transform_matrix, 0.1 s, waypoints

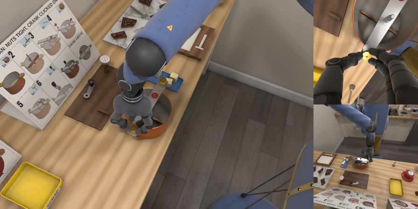R 698 107 116, -1 1 -100, -87 -48 0, 13, tips 0 -19 176, 15 17 177, -15 17 177. Camera 467 454 901, 22 -50 -84, -86 -50 7
matrix: 0.485 -0.875 -0.006 0.698 -0.875 -0.485 0.007 0.107 -0.009 0.002 -1.000 0.116; gripper: 0.013; thumb: 0.000 -0.019 0.176; index: 0.015 0.017 0.177; middle: -0.015 0.017 0.177

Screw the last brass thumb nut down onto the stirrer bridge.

matrix: 0.070 -0.998 -0.004 0.699 -0.998 -0.070 0.010 0.109 -0.010 0.003 -1.000 0.115; gripper: 0.000; thumb: 0.000 -0.004 0.170; index: 0.015 0.002 0.172; middle: -0.015 0.003 0.172
